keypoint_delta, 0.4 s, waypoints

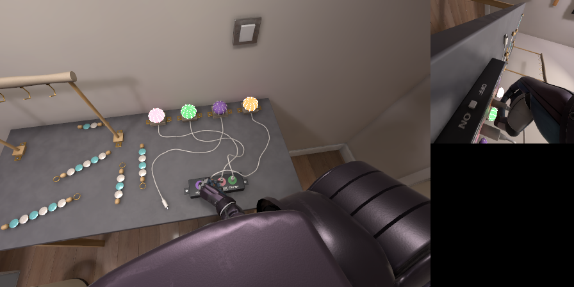R -18 679 222, 4 44 90, -99 -9 9, 1, tips 13 29 90, 16 47 91, 6 38 53, -9 36 47, -19 35 43. Base. Head -24 62. Camera 1532, 0 88 48, 100 0 0

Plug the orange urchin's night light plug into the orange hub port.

R501506500496500501505501500t505520489i504481486m500500500r500500500l500500500 B500500500
